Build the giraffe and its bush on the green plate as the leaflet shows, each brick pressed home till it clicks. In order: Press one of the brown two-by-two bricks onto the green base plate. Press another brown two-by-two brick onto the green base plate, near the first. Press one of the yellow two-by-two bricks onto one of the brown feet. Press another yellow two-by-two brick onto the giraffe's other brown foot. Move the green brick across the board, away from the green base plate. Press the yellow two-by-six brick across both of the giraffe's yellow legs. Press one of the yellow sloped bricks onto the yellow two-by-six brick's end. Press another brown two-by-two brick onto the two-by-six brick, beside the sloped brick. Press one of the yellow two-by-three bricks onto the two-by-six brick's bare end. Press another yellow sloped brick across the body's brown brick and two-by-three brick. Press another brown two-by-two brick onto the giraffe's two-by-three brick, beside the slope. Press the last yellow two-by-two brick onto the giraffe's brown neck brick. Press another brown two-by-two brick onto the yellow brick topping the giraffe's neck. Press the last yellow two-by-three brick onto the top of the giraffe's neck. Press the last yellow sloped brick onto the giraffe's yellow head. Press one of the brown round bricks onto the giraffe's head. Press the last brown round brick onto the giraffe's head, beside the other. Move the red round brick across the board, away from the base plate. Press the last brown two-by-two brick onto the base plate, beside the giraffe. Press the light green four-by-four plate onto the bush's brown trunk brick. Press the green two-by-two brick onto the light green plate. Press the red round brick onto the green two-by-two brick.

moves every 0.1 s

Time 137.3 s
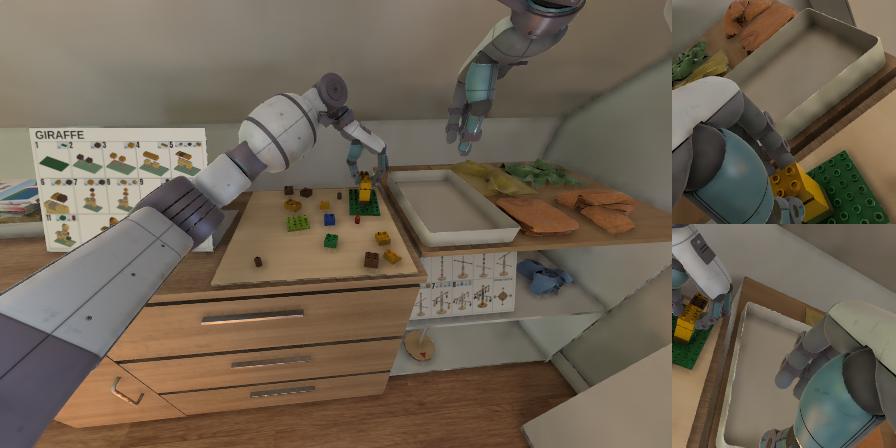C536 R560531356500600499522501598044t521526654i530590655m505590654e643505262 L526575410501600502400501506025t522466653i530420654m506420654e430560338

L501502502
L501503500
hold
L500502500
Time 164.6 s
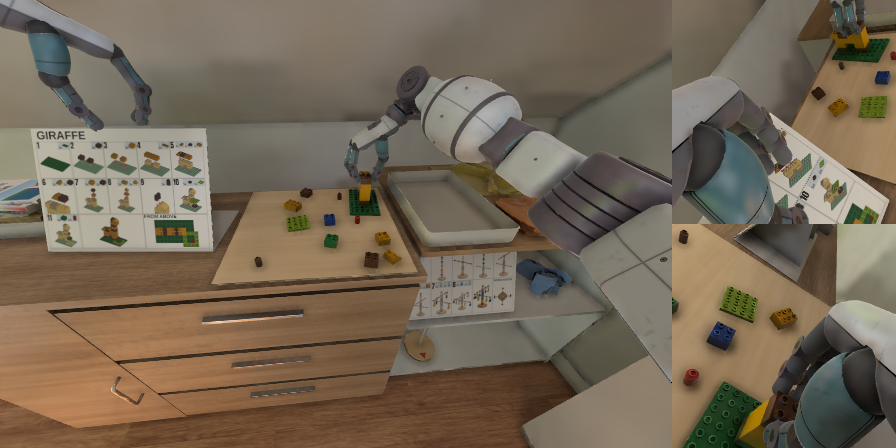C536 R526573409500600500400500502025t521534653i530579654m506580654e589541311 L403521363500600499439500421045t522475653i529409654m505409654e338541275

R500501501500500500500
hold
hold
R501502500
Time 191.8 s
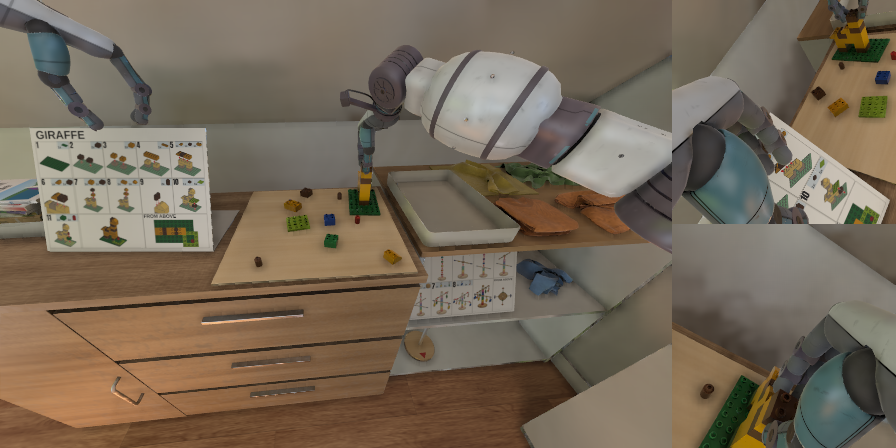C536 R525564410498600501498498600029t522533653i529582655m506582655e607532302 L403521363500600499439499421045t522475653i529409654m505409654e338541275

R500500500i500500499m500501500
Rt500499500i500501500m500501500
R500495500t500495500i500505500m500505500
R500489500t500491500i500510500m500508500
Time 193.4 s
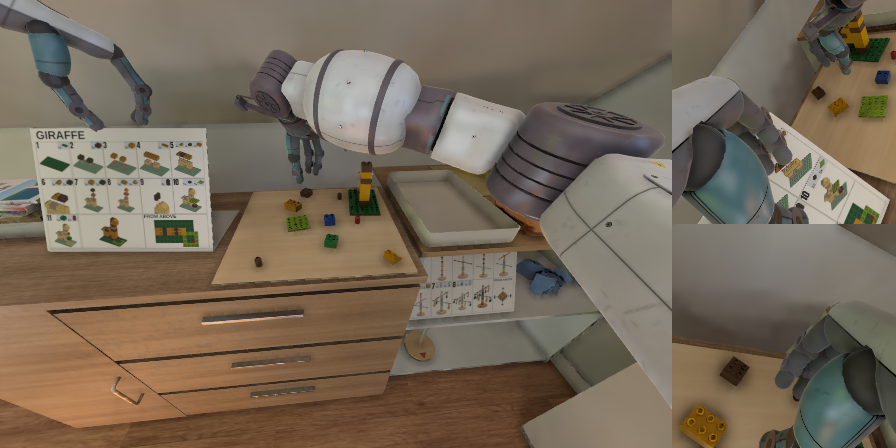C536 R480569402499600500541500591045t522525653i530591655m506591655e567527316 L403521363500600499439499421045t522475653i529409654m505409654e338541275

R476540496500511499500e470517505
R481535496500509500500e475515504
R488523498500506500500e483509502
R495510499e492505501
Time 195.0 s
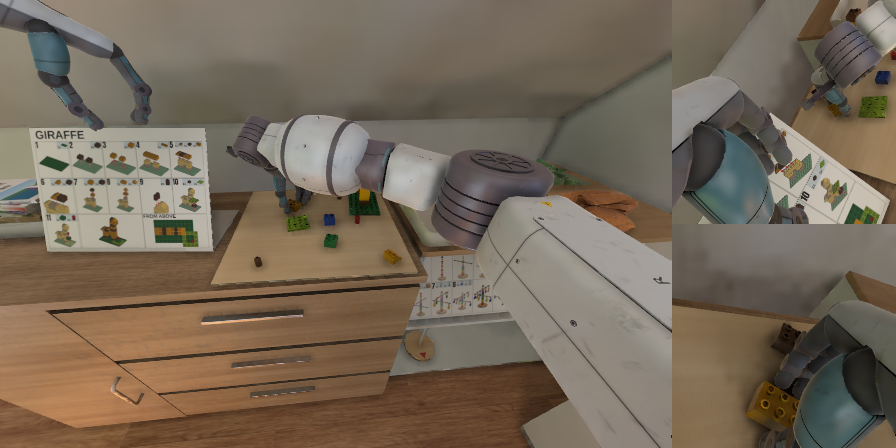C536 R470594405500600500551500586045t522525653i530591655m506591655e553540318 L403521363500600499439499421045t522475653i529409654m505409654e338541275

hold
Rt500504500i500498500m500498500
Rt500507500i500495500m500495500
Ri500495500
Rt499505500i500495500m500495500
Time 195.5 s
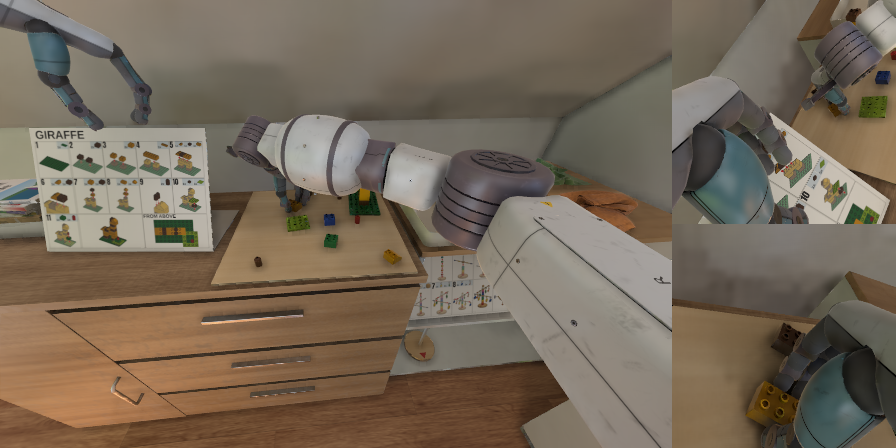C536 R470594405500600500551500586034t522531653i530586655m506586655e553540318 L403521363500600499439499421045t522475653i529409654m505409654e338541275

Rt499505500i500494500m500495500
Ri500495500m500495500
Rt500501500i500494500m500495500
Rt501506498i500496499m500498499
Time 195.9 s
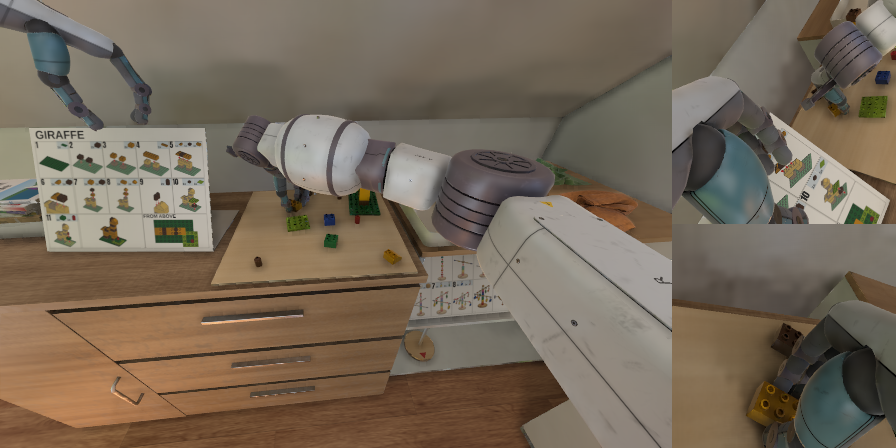C536 R470594405500600500551500586029t521532654i530581655m506582655e553540318 L403521363500600499439499421045t522475653i529409654m505409654e338541275

Rt502518495i499490497m500496498
R500501500t503530490i499484494m500493496
R500500500t503530490i499482494m500491497
R500494500t503530490i500481493m500490496e500493500
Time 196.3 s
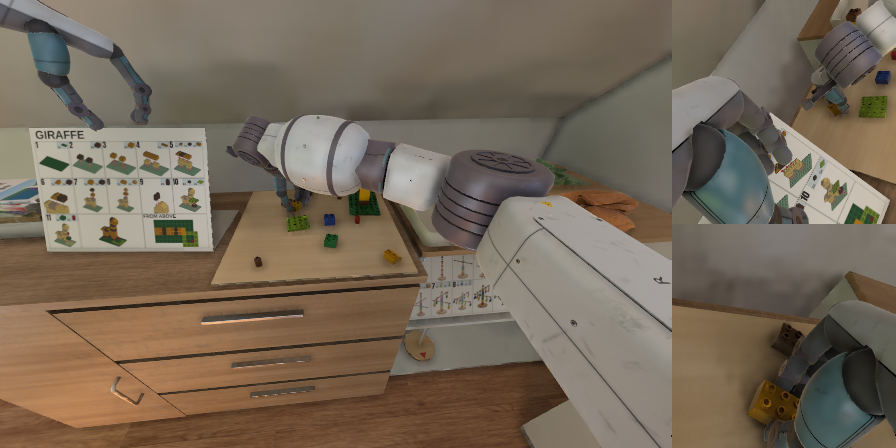C536 R470594405500600500551500586026t521535653i529581654m506582654e553540318 L403521363500600499439499421045t522475653i529409654m505409654e338541275

R500488500
R500482500
R500481500
R500486500
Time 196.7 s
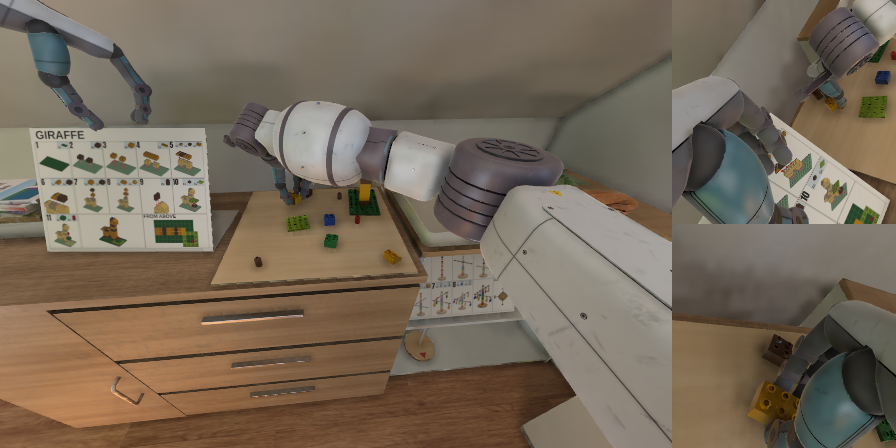C536 R470587405500600500551500586025t521535653i530581654m506582654e553537318 L403521363500600499439499421045t522475653i529409654m505409654e338541275

hold
hold
hold
R504490500500493500500
R508480501500486500500
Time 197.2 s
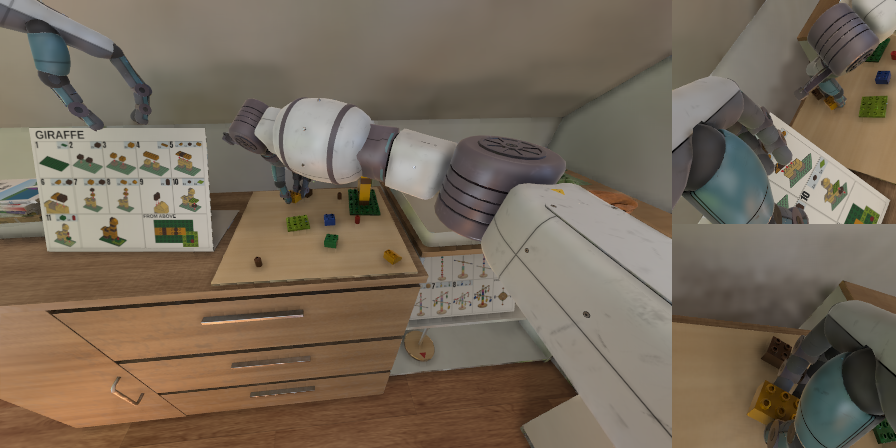C536 R470585405500600500548500588025t521535653i530581654m506582654e555535318 L403521363500600499439499421045t522475653i529409654m505409654e338541275

R512475501500482500500e529487497
R512477501500480500500e530488496
R512477501500480500500e529491496
R511478501500480501500e529492495
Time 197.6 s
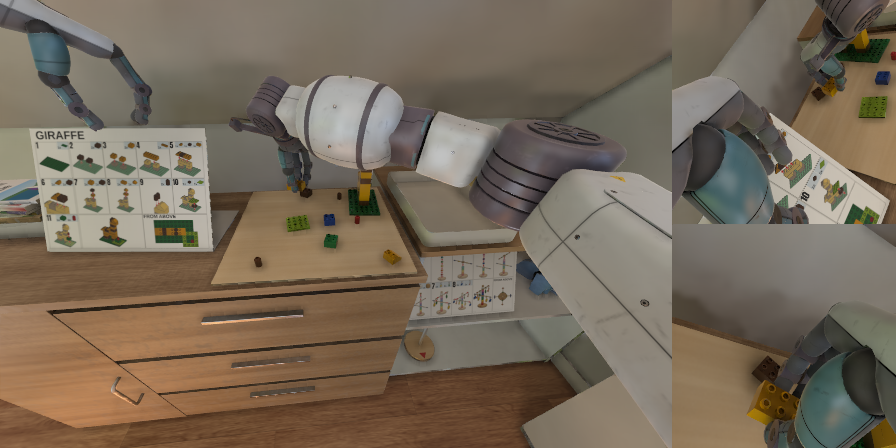C536 R475575405501600500522500597025t521535653i530581654m506582654e566531316 L403521363500600499439500421045t522475653i529409654m505409654e337541275

R511479501500481501500
R512477501500481501500
R512478501500480500500
R513478501500480500500
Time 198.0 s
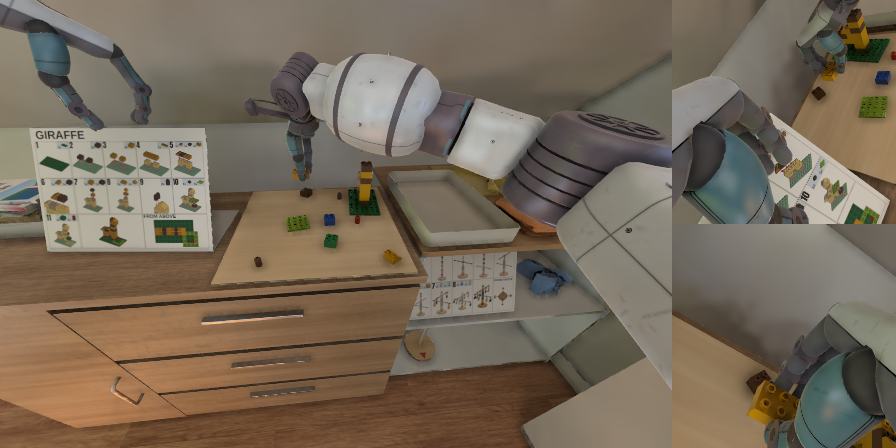C536 R480566406501600500494500600025t521535653i530581654m506582654e576528314 L403521363501600499439499421045t522475653i529409654m505409654e338541275

R514479501500481501500
R515480502499481501500
R516481502499481501500e515498496
R518483502500481500500e516498495
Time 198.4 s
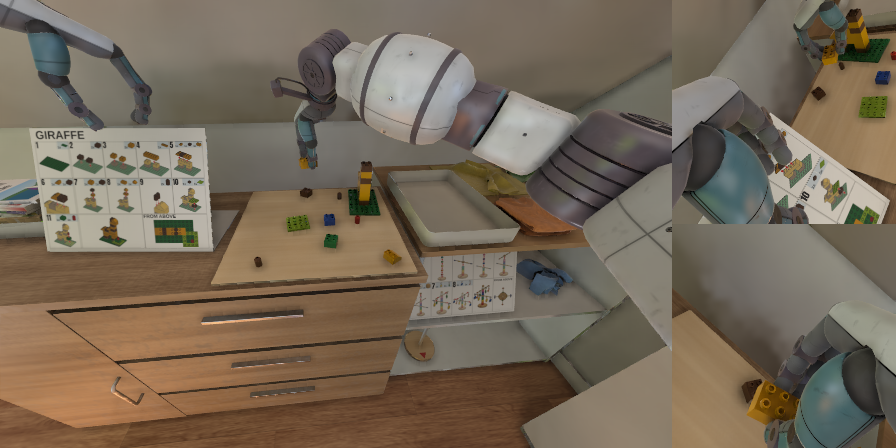C536 R486558406500600500466500594025t521535653i530581654m506582654e584528312 L403521363500600499439499421045t522475653i529409654m505409654e337541275

R519485502500480500500
R521488502500480501500
R523491502499481501500
R524494502499481500500
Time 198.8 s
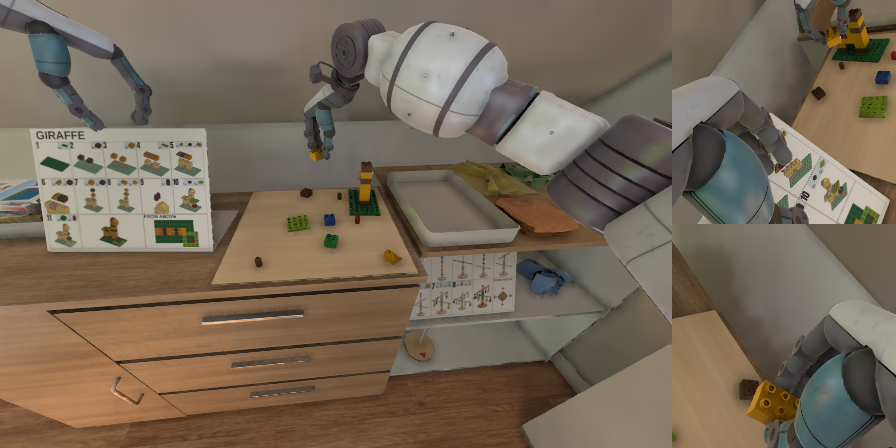C536 R494552407500600501441500580025t521535653i530581654m506582654e590530310 L403521363500600499439499421045t522475653i529409654m505409654e337541275

R524497503499481500500
R524499503500481500500
R524500503500481500500
R525501502499480500500
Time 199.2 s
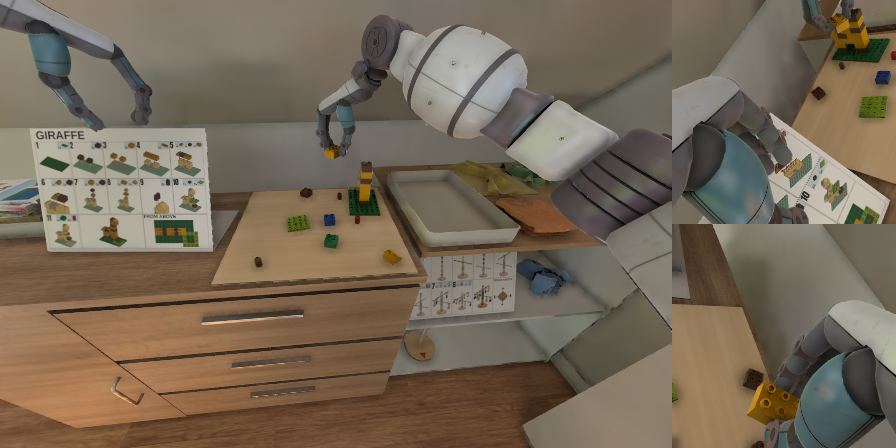C536 R504552408500600501421499561025t521535653i530581654m506582654e592534309 L403521363500600499439499421045t522475653i529409654m505409654e338541275

R525501503499480500500e498502501
R525500503499481500500
R525500503500481499500
R524500502500481499500
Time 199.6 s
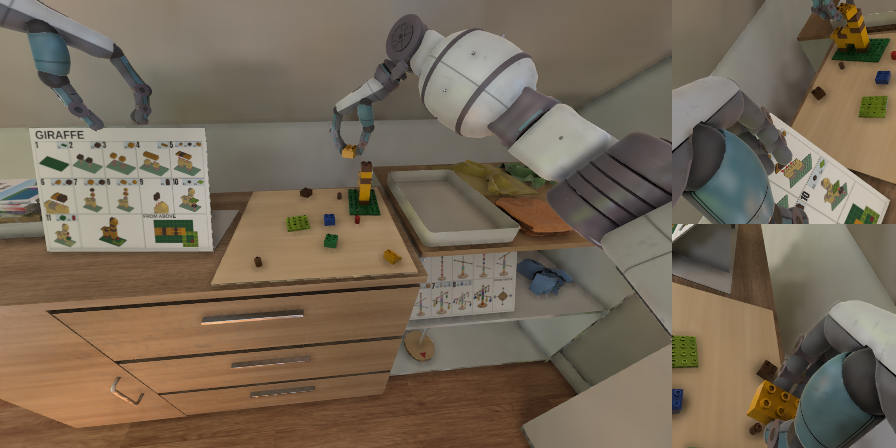C536 R515552408499600501407499536025t521535653i530581654m506582654e591535310 L403521363500600499439499421045t522475653i529409654m505409654e338541275

R523501502499481499500
R523503502499481500500
R519510502499483499500
R514516502499487499500
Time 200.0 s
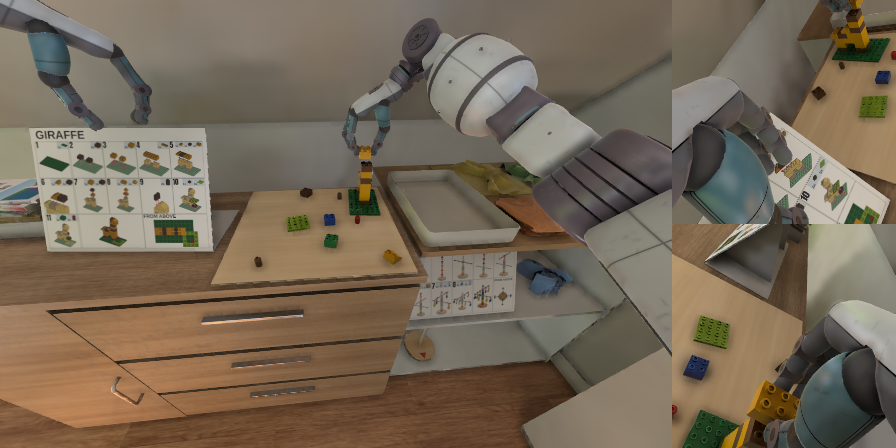C536 R524553409499600500400499509025t521535653i530581654m506582654e586534312 L403521363500600499439499421045t522475653i529409654m505409654e338541275

R507513501
R502505501500498499500
R500500500
hold
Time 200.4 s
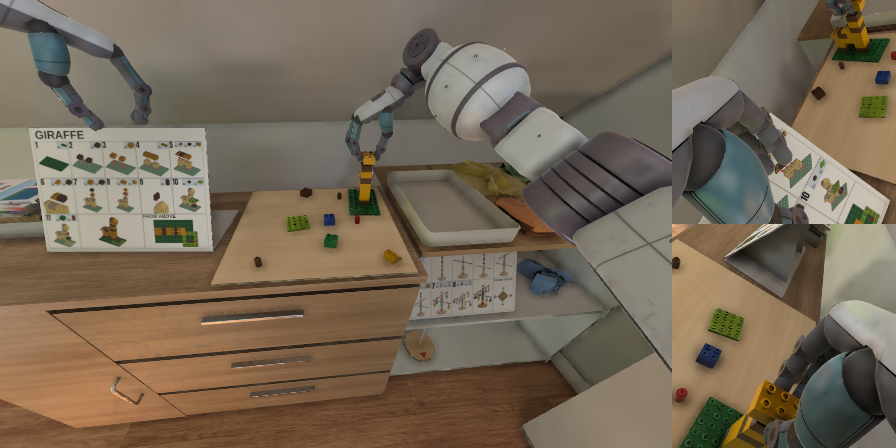C536 R526557409499600500400499503025t521535653i530581654m506582654e584535312 L403521363500600499439499421045t522475653i529409654m505409654e338541275

hold
R499502499499501499500
R498503499498501499500
R498504499
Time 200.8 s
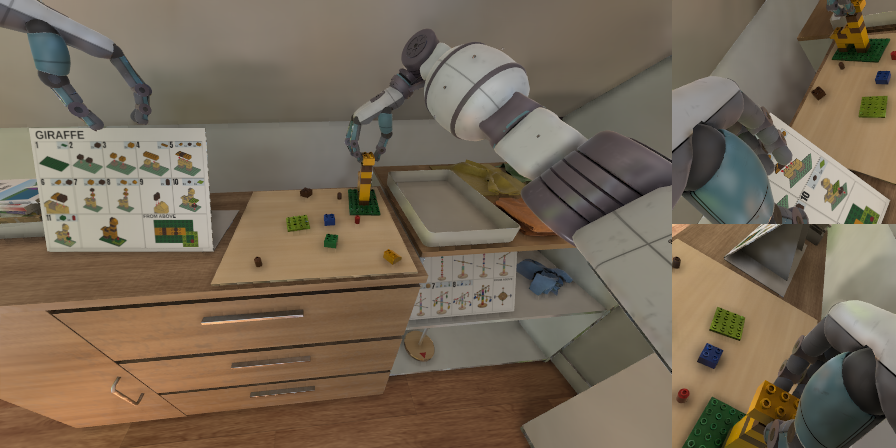C536 R526557409500600499400501504025t521535653i530581654m506582654e584535312 L403521363500600499439499421045t522475653i529409654m505409654e338541275

R499504500
R500503500
R500501499
R501500499
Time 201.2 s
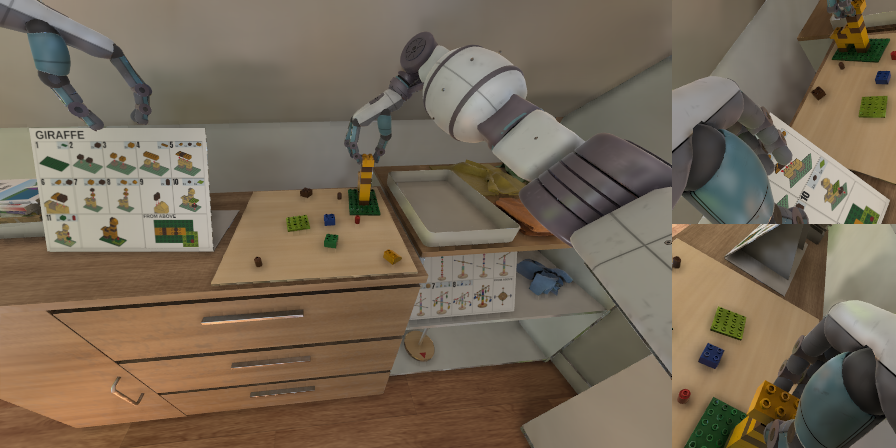C536 R526558409501600498400501504025t521535653i530581654m506582654e584536312 L403521363500600499439499421045t522475653i529409654m505409654e338541275

R501500501
hold
R499501501
R499501501
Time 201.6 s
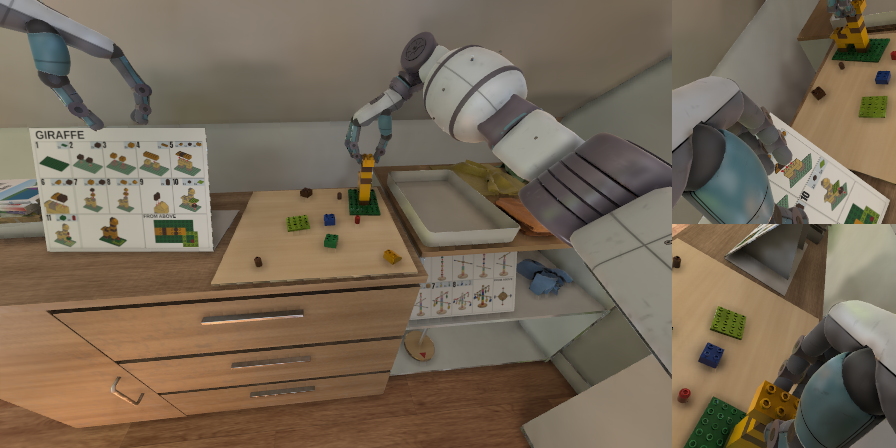C536 R526558409500600498400501504025t521535653i530581654m506581654e584536312 L403521363500600499439499421045t522475653i529409654m505409654e338541275

hold
R499501500
R499500499
R500500498
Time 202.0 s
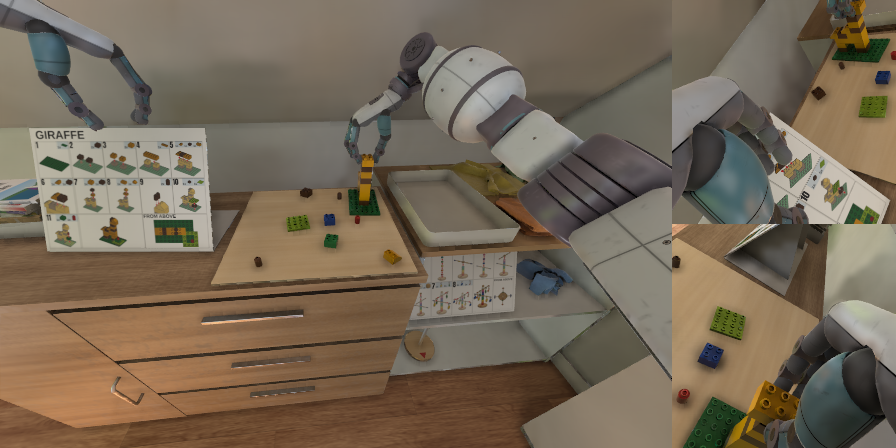C536 R526558409501600498400501504025t521535653i530580654m506581654e584536312 L403521363500600499439499421045t522475653i529409654m505409654e338541275

hold
R501501500
hold
R500503501e502499498
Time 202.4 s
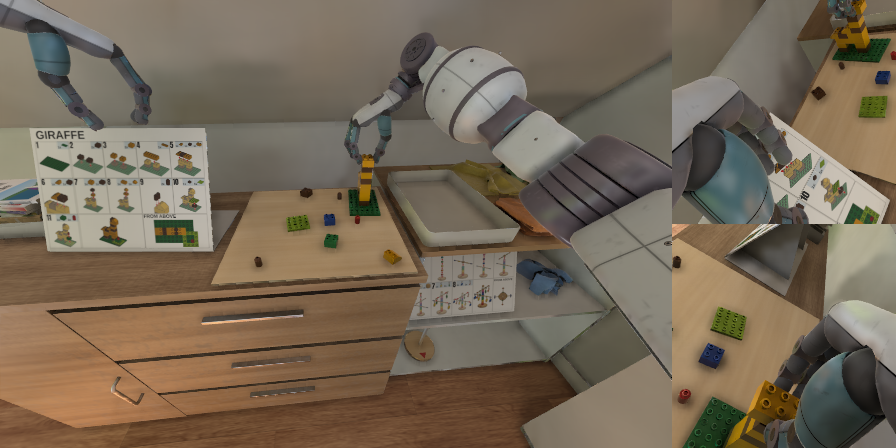C536 R526559409500600498400501504025t521535653i530580654m506581654e584536312 L403521363500600499439499421045t522475653i529409654m505409654e338541275

R500505501
R500507501
R500509501
R500510501
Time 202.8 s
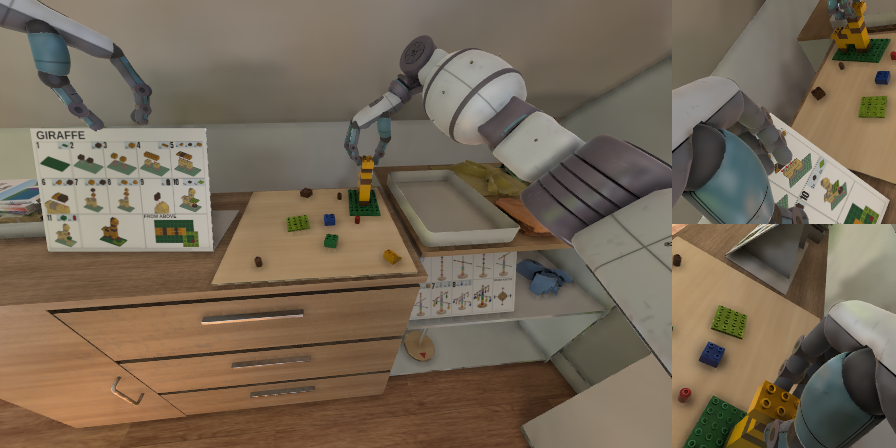C536 R526560409500600499400501504025t521535653i530580654m506581654e585536313 L403521363500600499439499421045t522475653i529409654m505409654e338541275

R501510501
R501511501
R500513501
R500513502
R500502502500500500500
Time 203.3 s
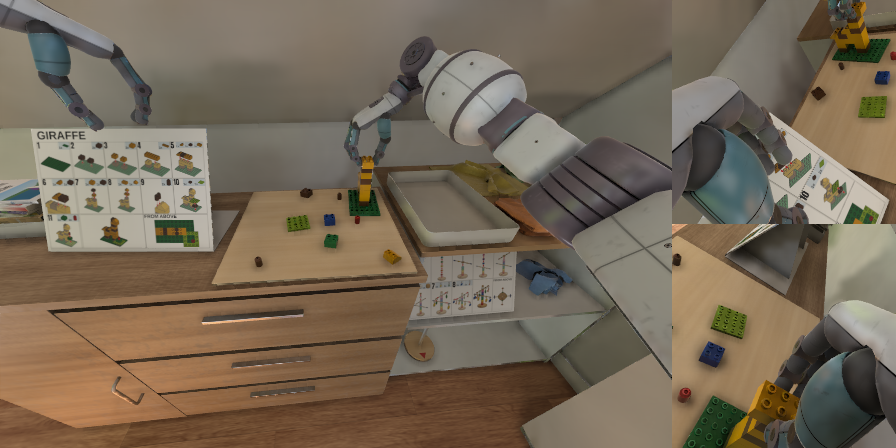C536 R526560409500600499400500504025t521535653i530580654m506581653e585537313 L403521363500600499439500421045t522475653i529409654m505409654e338541275

hold
hold
hold
hold
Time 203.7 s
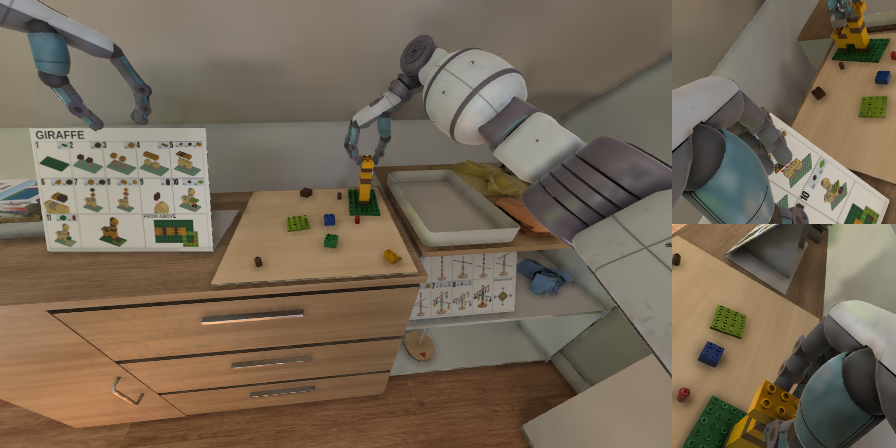C536 R526559409500600499400500504025t521535653i530580654m506581654e585536312 L403521363500600499439499421045t522475653i529409654m505409654e338541275

hold
R501503501499500500500t503528491i499482495m500491497
R501502500t501514497i500491498m500496499
Rt500499500i500499500m500499500
R500501501i501500500m500501500
